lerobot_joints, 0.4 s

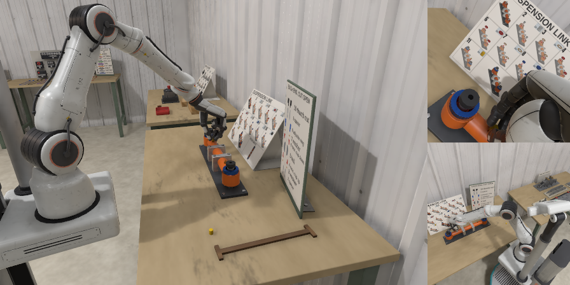R joints -32 25 102 -53 32 60, 649 302 103, -1 -1 -100, 100 -2 -1, 1, tips 21 54 176, 34 77 178, 9 76 178, -14 59 84, -31 58 76. Torso joints 529. Base. Camera 201 -772 549, 36 85 -38, 92 -40 -3
{"j1.pos": -31.8, "j2.pos": 25.3, "j3.pos": 102.1, "j4.pos": -52.7, "j5.pos": 32.3, "j6.pos": 60.0, "grip.pos": 1, "thumb_x.pos": 21.2, "thumb_y.pos": 54.2, "thumb_z.pos": 176.2, "index_x.pos": 33.6, "index_y.pos": 76.8, "index_z.pos": 178.1, "middle_x.pos": 8.8, "middle_y.pos": 76.0, "middle_z.pos": 177.5, "ring_x.pos": -14.3, "ring_y.pos": 59.0, "ring_z.pos": 83.7, "little_x.pos": -30.7, "little_y.pos": 58.0, "little_z.pos": 76.0, "t1.pos": 529.4, "forward.pos": 0.0, "left.pos": 0.0, "turn_left.pos": 0.0}

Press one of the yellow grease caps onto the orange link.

{"j1.pos": -31.8, "j2.pos": 26.0, "j3.pos": 102.2, "j4.pos": -53.9, "j5.pos": 31.6, "j6.pos": 61.6, "grip.pos": 0, "thumb_x.pos": 22.1, "thumb_y.pos": 69.7, "thumb_z.pos": 171.2, "index_x.pos": 32.5, "index_y.pos": 69.2, "index_z.pos": 174.9, "middle_x.pos": 8.7, "middle_y.pos": 69.8, "middle_z.pos": 174.7, "ring_x.pos": -14.3, "ring_y.pos": 61.6, "ring_z.pos": 79.6, "little_x.pos": -30.7, "little_y.pos": 58.5, "little_z.pos": 73.6, "t1.pos": 529.2, "forward.pos": -0.1, "left.pos": 0.1, "turn_left.pos": 0.0}
